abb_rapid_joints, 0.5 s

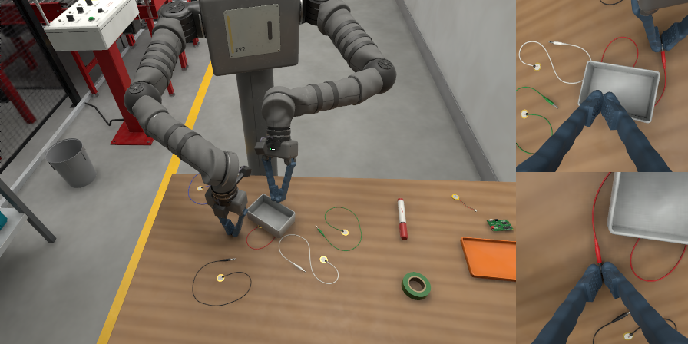R joints 79 21 -87 62 -131 102 -141, 659 -153 19, 1 0 -100, 50 87 0, 2. L joints 74 18 -80 96 79 -98 58, 621 -15 87, 49 -12 -86, -66 -70 -28, 0. Camera 1203 -96 806, -69 4 -72, 13 99 -7
T_ROB_R: MoveAbsJ [79.3,21.3,-86.6,62.0,-130.6,102.2,-141.1], vmax, fine, tool0;
T_ROB_R: g_MoveTo 2.0;
T_ROB_L: MoveAbsJ [74.2,18.3,-79.8,95.6,78.9,-98.3,58.3], vmax, fine, tool0;
T_ROB_L: g_MoveTo 0.0;

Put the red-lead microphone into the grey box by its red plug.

T_ROB_R: MoveAbsJ [79.4,21.2,-86.7,61.9,-130.6,102.3,-141.2], vmax, fine, tool0;
T_ROB_R: g_MoveTo 0.7;
T_ROB_L: MoveAbsJ [72.8,18.2,-71.2,76.4,93.1,-87.6,32.8], vmax, fine, tool0;
T_ROB_L: g_MoveTo 0.4;
